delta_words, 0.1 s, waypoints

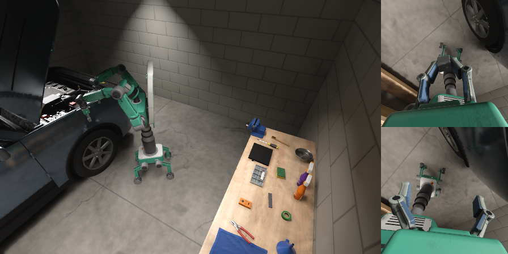R -997 1079 1753, 0 100 0, -17 0 99, 116. L -967 1067 1390, -1 100 0, -61 0 79, 26. Base. Camera 2211, 0 64 77, 100 0 0

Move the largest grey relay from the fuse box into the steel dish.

R left 2 down 1 away 1 tipaway 0 L left 2 away 1 tipaway 0 close 26 B498501504
